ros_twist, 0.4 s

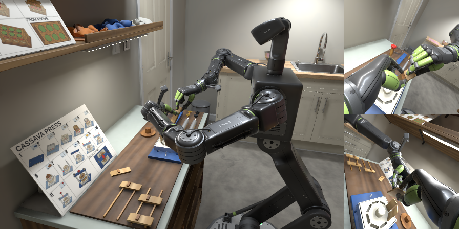R 425 -10 239, 36 35 -86, 60 62 50, 5, tips 15 32 124, 16 60 125, 7 43 74, -10 40 66, -21 39 60. L 445 10 224, -61 -61 -51, -71 71 0, 9, tips 15 -31 124, 15 -65 125, 6 -45 63, -10 -42 56, -22 -42 50. Base. Camera 161 1078 699, 25 -88 -40, -96 -27 0

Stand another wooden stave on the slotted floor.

right_twist: {linear: {x: 0.002, y: 0.001, z: -0.008}, angular: {x: 0.00, y: 0.00, z: 0.00}}
right_gripper: {position: 0.000}
right_thumb: {thumb_x: 0.000, thumb_y: 0.013, thumb_z: 0.002}
right_index: {index_x: 0.003, index_y: -0.013, index_z: 0.000}
right_middle: {middle_x: 0.000, middle_y: 0.000, middle_z: 0.000}
right_ring: {ring_x: 0.000, ring_y: 0.000, ring_z: 0.000}
right_little: {little_x: 0.000, little_y: 0.000, little_z: 0.000}
left_twist: {linear: {x: -0.001, y: 0.000, z: 0.000}, angular: {x: 0.00, y: 0.00, z: 0.00}}
left_gripper: {position: 0.000}
left_thumb: {thumb_x: 0.000, thumb_y: 0.000, thumb_z: 0.000}
left_index: {index_x: 0.000, index_y: 0.000, index_z: 0.000}
left_middle: {middle_x: 0.000, middle_y: 0.000, middle_z: 0.000}
left_ring: {ring_x: 0.000, ring_y: 0.000, ring_z: 0.000}
left_little: {little_x: 0.000, little_y: 0.000, little_z: 0.000}
cmd_vel: {linear: {x: 0.000, y: 0.000}, angular: {z: 0.000}}
